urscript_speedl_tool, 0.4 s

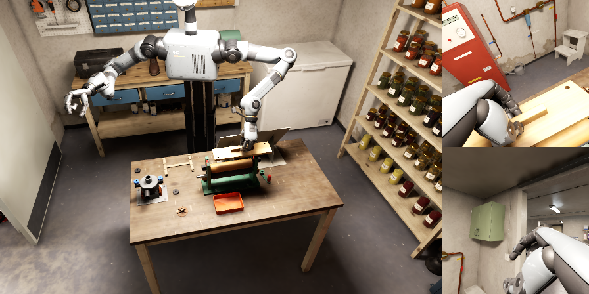R -626 732 1039, 5 57 -82, -68 -58 -45, 19, tips 16 22 123, 26 70 125, 6 44 75, -13 40 67. L 119 976 1101, -26 96 4, -23 -10 97, 7, tips 16 -36 122, 25 -60 124, 6 -61 124, -14 -43 56. Base. Camera 1288, 1 66 75, 100 -1 0

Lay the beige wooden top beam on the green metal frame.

speedl(in_tool([0.000, 0.000, 0.000, 0.00, 0.00, 0.00]), a=5) # right
rq_move(205) # right
set_thumb([0.000, 0.000, 0.000]) # right
set_index([0.000, 0.000, 0.000]) # right
set_middle([0.000, 0.000, 0.000]) # right
set_ring([0.000, 0.000, 0.000]) # right
speedl(in_tool([0.081, 0.060, 0.088, 0.06, 0.00, 0.00]), a=5) # left
rq_move(255) # left
set_thumb([0.000, 0.000, 0.000]) # left
set_index([0.000, 0.000, 0.000]) # left
set_middle([0.000, 0.000, 0.000]) # left
set_ring([0.000, 0.000, 0.000]) # left
set_base([0.000, 0.000, 0.000])
